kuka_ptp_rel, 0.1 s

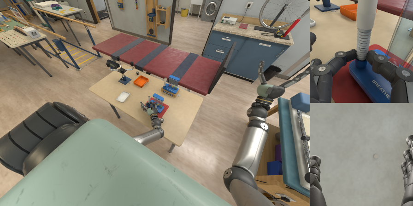R joints 30 -1 11 70 -22 40 -126, 774 -237 1308, 63 10 77, 26 91 -33, 126, tips 0 -75 145, 23 74 147, 0 74 147, -23 74 147. L joints 6 3 -26 56 67 -4 118, 564 377 829, 67 72 -18, 73 -68 -3, 10, tips 0 15 144, 23 -74 146, 0 -12 146, -23 -74 147. Torso joints 873. Base. Head 32 53. Camera 118 39 1591, 50 32 -81, 53 -85 0

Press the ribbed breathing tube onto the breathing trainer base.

L: PTP_REL {A1 0.31, A2 -0.28, A3 0.15, A4 -0.95, A5 -0.10, A6 0.39, A7 0.43}
L: GRIP(0.5)
L: SET_thumb({thumb_x 0.0, thumb_y -2.1, thumb_z -3.0})
L: SET_middle({middle_x 0.0, middle_y 3.1, middle_z -6.0})
